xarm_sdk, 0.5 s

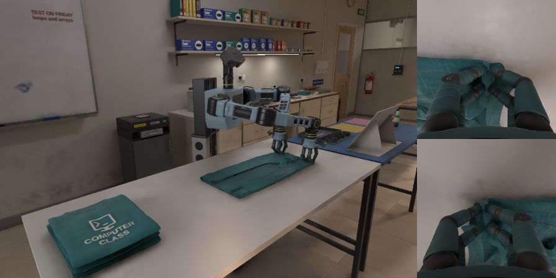R 547 -20 795, 0 0 -100, -42 -91 0, 2, tips 18 -12 128, 19 6 127, -19 7 128, -19 -9 128. L 363 73 796, 0 0 -100, 42 91 0, 2, tips 18 11 128, 19 -7 128, -19 -8 128, -19 8 128. Base. Camera 652 -1562 1346, -41 87 -27, 91 42 -3
right.set_servo_cartesian([546.9, -20.2, 795.3, 179.8, 0.2, -24.7])
right.set_gripper_position(17)
right.move_thumb(18.3, -11.9, 128.4)
right.move_index(18.6, 6.5, 127.3)
right.move_middle(-18.6, 7.5, 128.1)
right.move_ring(-18.6, -8.7, 128.0)
left.set_servo_cartesian([363.2, 72.6, 795.6, 179.9, 0.1, 155.0])
left.set_gripper_position(17)
left.move_thumb(18.5, 11.2, 128.4)
left.move_index(18.6, -7.1, 127.7)
left.move_middle(-18.6, -8.0, 127.9)
left.move_ring(-18.6, 8.0, 128.0)
base.move(0.0, 0.0, 0.0)

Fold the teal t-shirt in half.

right.set_servo_cartesian([544.6, -25.1, 791.6, 179.8, 0.2, -24.7])
right.set_gripper_position(0)
right.move_thumb(18.3, 6.1, 119.4)
right.move_index(18.6, -18.3, 111.2)
right.move_middle(-18.6, -19.3, 111.1)
right.move_ring(-18.6, 18.3, 111.0)
left.set_servo_cartesian([361.1, 67.7, 793.0, 180.0, 0.1, 155.0])
left.set_gripper_position(0)
left.move_thumb(18.5, -6.2, 120.1)
left.move_index(18.6, 18.9, 111.7)
left.move_middle(-18.6, 19.0, 110.9)
left.move_ring(-18.6, -19.0, 111.0)
base.move(0.0, -0.1, 0.0)
